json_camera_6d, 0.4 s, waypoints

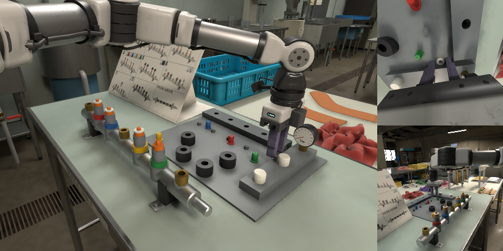R 209 57 605, -2 90 45, 71 -30 64, 28. Base. Camera 351, 1 -89 -45
{"arm": {"position": [0.209, 0.057, 0.605], "rotation": [-0.703, -0.328, 0.631, 0.711, -0.302, 0.636], "gripper": 0.028}, "base": [0.000, 0.000, 0.000]}

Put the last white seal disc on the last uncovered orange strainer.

{"arm": {"position": [0.208, 0.069, 0.612], "rotation": [-0.703, -0.328, 0.631, 0.711, -0.303, 0.635], "gripper": 0.028}, "base": [0.000, 0.000, 0.000]}
